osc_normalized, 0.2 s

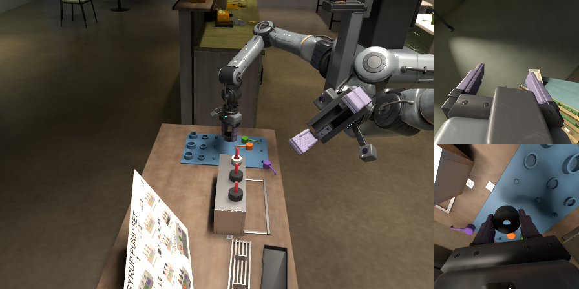R 378 -362 911, 0 0 -100, 57 -82 0, 51. L 434 585 1490, 64 74 22, 55 -25 -80, 94. Base. Camera 671 1030 1748, -14 -84 -53, -99 15 3

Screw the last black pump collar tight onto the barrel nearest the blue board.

[0.006, 0.100, 0.061, -0.001, 0.000, 0.223, 0.03, 0.000, 0.000, 0.000, 0.000, 0.000, 0.000, -1.00, 0.000, 0.000, 0.000]
